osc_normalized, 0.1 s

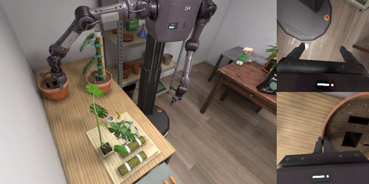R 10 -759 921, 2 -5 -100, -86 -50 1, 5. L 141 168 667, -26 9 -96, -44 88 20, 110. Base. Camera 929 -560 1665, -67 29 -68, 33 94 8

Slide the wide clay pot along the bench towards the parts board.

[0.063, 0.006, -0.001, -0.001, -0.008, -0.022, 1.00, -0.002, -0.001, 0.001, 0.000, 0.000, 0.000, -1.00, -0.001, 0.001, -0.002]
